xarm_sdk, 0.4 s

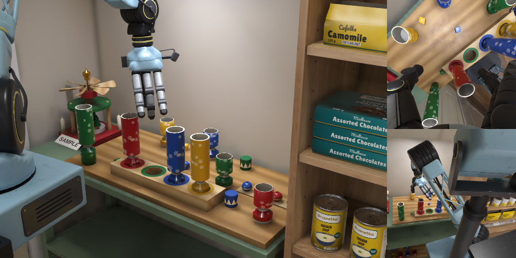R 705 124 213, -7 -11 -99, -74 -66 13, 125, tips 0 -77 176, 30 121 160, 0 72 178, -30 119 162. Camera -440 -733 717, 79 49 -38, 52 -85 -1
arm.set_servo_cartesian([704.5, 123.8, 212.6, 172.7, -2.0, -48.2])
arm.set_gripper_position(700)
arm.move_thumb(0.0, -76.5, 176.2)
arm.move_index(30.3, 121.2, 160.2)
arm.move_middle(0.0, 72.2, 178.3)
arm.move_ring(-30.3, 119.2, 161.8)

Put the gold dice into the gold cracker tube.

arm.set_servo_cartesian([779.9, 108.4, 175.5, 175.4, -5.5, -53.0])
arm.set_gripper_position(550)
arm.move_thumb(0.0, -65.3, 176.5)
arm.move_index(30.3, 124.1, 157.7)
arm.move_middle(0.0, 54.4, 178.2)
arm.move_ring(-30.3, 124.3, 156.9)
